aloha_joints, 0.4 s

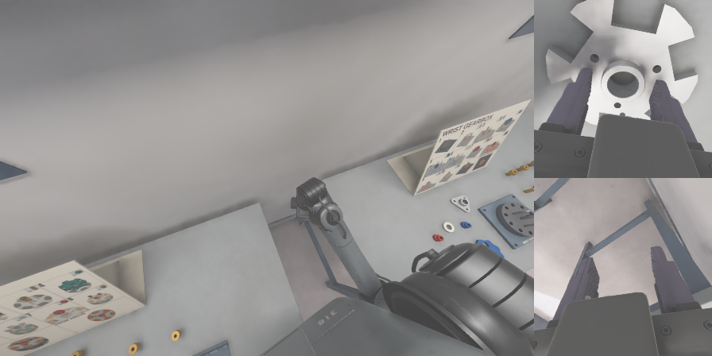R joints -19 1 -4 133 0 -114 -52, 301 -230 913, 0 0 -100, 83 -56 0, 56. L joints 7 40 81 54 -16 -95 51, 141 844 889, 0 1 -100, 88 48 0, 62. Torso joints 493. Base. Camera 212 -30 1604, 36 -21 -91, -50 -87 0
[0.127, 0.703, 1.406, 0.941, -0.275, -1.650, 0.896, 0.66, -0.332, 0.024, -0.063, 2.318, -0.001, -1.990, -0.911, 0.60, 0.493, 0.000, 0.000, 0.000]

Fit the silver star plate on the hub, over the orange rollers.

[0.125, 0.701, 1.403, 0.930, -0.272, -1.636, 0.895, 0.32, -0.332, 0.024, -0.063, 2.318, -0.001, -1.990, -0.911, 0.60, 0.493, 0.000, 0.000, 0.000]
